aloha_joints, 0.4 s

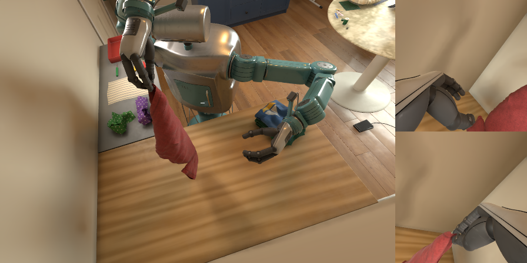R joints 163 -17 -92 31 100 -86 47, 539 106 518, 26 10 -96, 96 9 27, 0, tips 15 38 125, 21 51 126, 4 44 124. L joints 125 108 -94 121 131 -34 43, 484 351 282, 29 -92 -26, -95 -31 0, 44, tips 15 -17 124, 21 -76 125, 4 -76 126. Torso joints 153. Base. Camera 789 379 818, -46 -30 -83, -39 91 -12
[2.181, 1.886, -1.638, 2.109, 2.286, -0.593, 0.746, 0.46, 0.015, -0.017, 0.124, 0.021, -0.076, 0.125, 0.004, -0.076, 0.126, 2.852, -0.291, -1.602, 0.546, 1.750, -1.504, 0.824, 0.00, 0.015, 0.038, 0.125, 0.021, 0.051, 0.126, 0.004, 0.044, 0.124, 0.153, 0.000, 0.000, 0.000]

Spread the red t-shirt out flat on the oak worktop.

[2.181, 1.886, -1.636, 2.110, 2.285, -0.594, 0.747, 0.46, 0.015, -0.016, 0.124, 0.021, -0.077, 0.126, 0.004, -0.076, 0.126, 2.871, -0.314, -1.588, 0.685, 1.529, -1.545, 0.836, 0.00, 0.020, 0.077, 0.102, 0.018, 0.024, 0.111, 0.006, 0.034, 0.117, 0.152, 0.000, 0.000, 0.000]
